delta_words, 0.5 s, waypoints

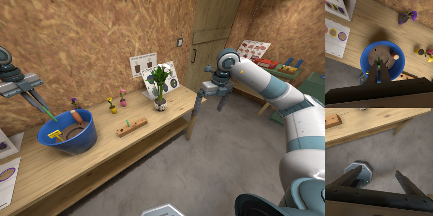R 241 393 419, 0 100 0, 97 0 23, 128. L -599 371 407, 1 100 0, 38 0 93, 10. Base. Camera 676, 0 67 75, 100 0 0

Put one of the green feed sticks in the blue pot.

L left 30 near 10 ccw 1 close 10 B500500500
